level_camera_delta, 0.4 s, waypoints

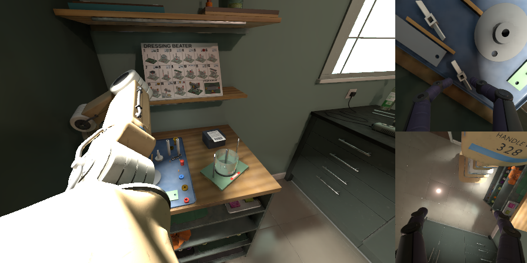R 309 142 -152, 0 100 0, -49 0 87, 126, tips 0 -74 146, 0 74 147. L -365 515 465, 4 100 6, 78 0 -62, 32, tips 0 25 146, 0 -24 146. Base. Head 61 31. Camera 568, 0 52 86, 100 0 0

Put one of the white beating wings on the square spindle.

R499500500500500500500i500500500 L500529498500497499501t500500500i500500500 B500500500 E500499
